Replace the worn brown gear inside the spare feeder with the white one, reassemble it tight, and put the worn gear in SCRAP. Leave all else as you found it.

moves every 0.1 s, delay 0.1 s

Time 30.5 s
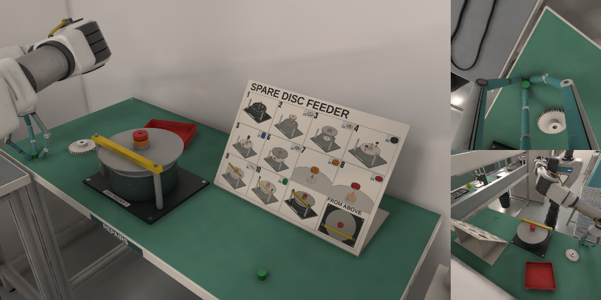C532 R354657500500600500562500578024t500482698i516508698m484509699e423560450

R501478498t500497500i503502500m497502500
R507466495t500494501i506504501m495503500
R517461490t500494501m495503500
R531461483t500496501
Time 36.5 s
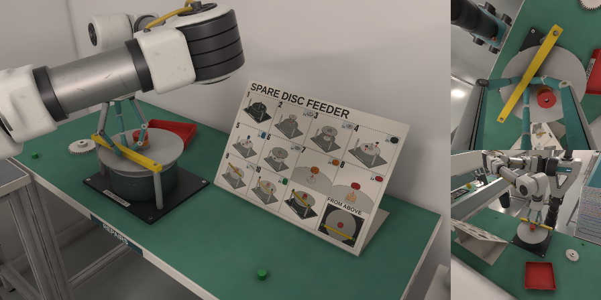C532 R437626456499600500563500577019t500482699i512508698m488508698e490541386

R498495500500499500500
R498496500500502499500
R498496500500501499500
R498496500500498500500
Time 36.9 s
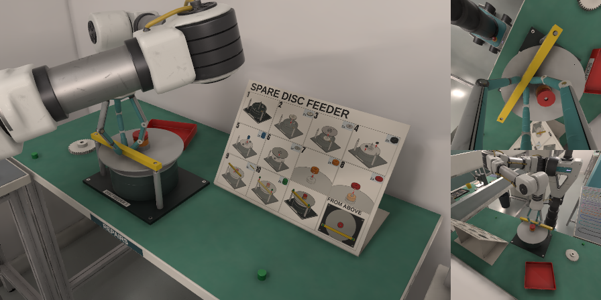C532 R437625456500600500563500577019t500481699i512508699m488508698e490540386

R498496499
R498496499500500500500
hold
hold
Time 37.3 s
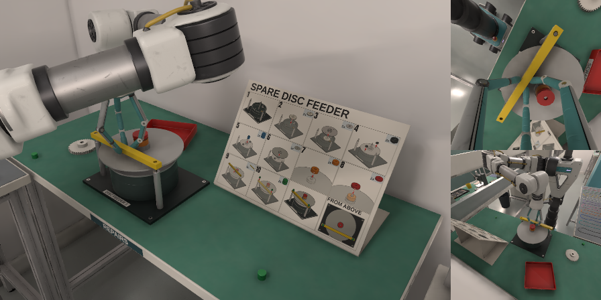C532 R437624456500600500562500578019t500481699i512508699m488508698e490540386

hold
R498498500500501500500
R498497500500502500500
R498496500500500500500
R498495499500497500500
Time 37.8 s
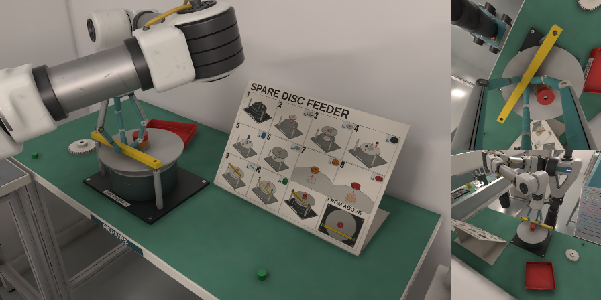C532 R437624456500600500563500577019t500481699i512508699m488508698e490540386

R498495499500499500500
R498495499500502500500
R498494499500501500500
R498494499500498500500
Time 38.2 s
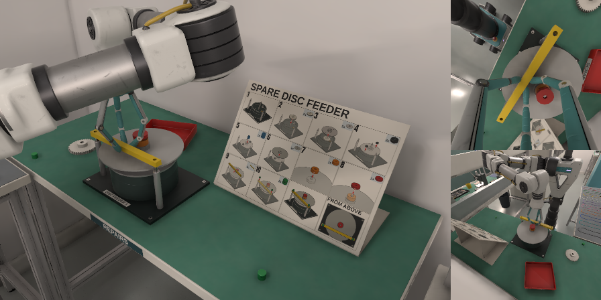C532 R437623456500600500563500578019t500481699i512508699m488508698e490539386

R498493499
R499493500500500500500
R499493500
R499493500
